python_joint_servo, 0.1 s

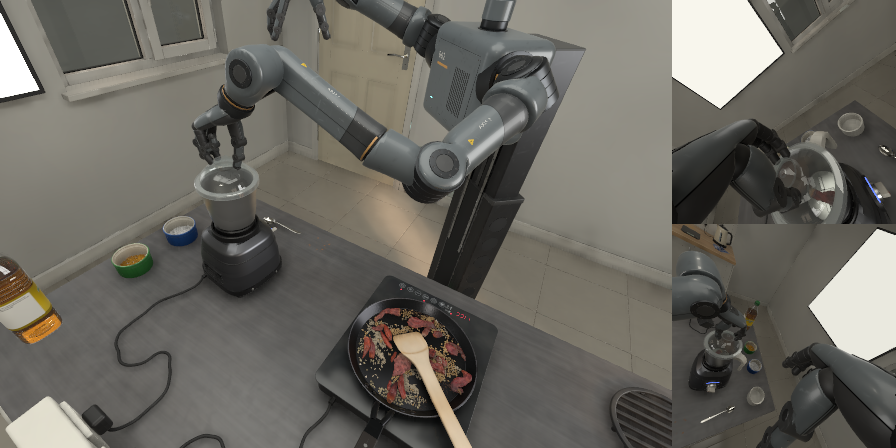R joints 100 57 -52 97 -101 99 -121, 511 -36 1391, 0 0 -100, 100 0 0, 96, tips 17 -13 122, 29 106 124, 6 107 125, -18 107 121. L joints 55 39 -28 87 58 -80 2, 701 154 1187, 3 4 -100, -81 59 0, 43, tips 16 -18 124, 26 -76 124, 6 -78 124, -14 -43 57. Torso joints 787. Camera 615 821 1537, -19 -75 -63, -98 21 4
right.servo_j([1.739, 0.996, -0.916, 1.691, -1.761, 1.734, -2.109])
right.gripper.move(0.096)
right.move_thumb(0.017, -0.013, 0.122)
right.move_index(0.029, 0.106, 0.124)
right.move_middle(0.006, 0.107, 0.125)
right.move_ring(-0.018, 0.107, 0.121)
left.servo_j([0.962, 0.683, -0.487, 1.513, 1.008, -1.389, 0.032])
left.gripper.move(0.043)
left.move_thumb(0.016, -0.018, 0.124)
left.move_index(0.026, -0.076, 0.124)
left.move_middle(0.006, -0.078, 0.124)
left.move_ring(-0.014, -0.043, 0.057)
torso.move(0.787)

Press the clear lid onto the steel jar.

left.gripper.move(0.058)
left.move_thumb(0.016, -0.009, 0.124)
left.move_index(0.027, -0.083, 0.124)
left.move_middle(0.006, -0.085, 0.124)
left.move_ring(-0.014, -0.042, 0.062)
